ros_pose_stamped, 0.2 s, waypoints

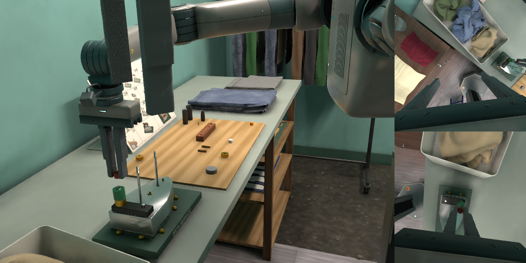R 616 92 173, 0 0 -100, 96 -26 0, 17. L 444 480 470, 0 0 -100, 50 -86 0, 128. Base. Camera 338 870 565, 11 -93 -35, -99 -10 -4
right_pose: {position: {x: 0.6155, y: 0.0915, z: 0.1728}, orientation: {x: -0.795, y: -0.607, z: 0.001, w: 0.001}}
right_gripper: {position: 0.0170}
left_pose: {position: {x: 0.4436, y: 0.4803, z: 0.4700}, orientation: {x: 0.966, y: 0.260, z: 0.000, w: 0.001}}
left_gripper: {position: 0.1280}
base: {forward: 0.0000, left: 0.0000, turn_left: 0.000}

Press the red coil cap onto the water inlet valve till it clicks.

right_pose: {position: {x: 0.6161, y: 0.0928, z: 0.1696}, orientation: {x: -0.795, y: -0.607, z: 0.000, w: 0.000}}
right_gripper: {position: 0.0072}
left_pose: {position: {x: 0.4437, y: 0.4800, z: 0.4700}, orientation: {x: 0.966, y: 0.260, z: -0.001, w: 0.001}}
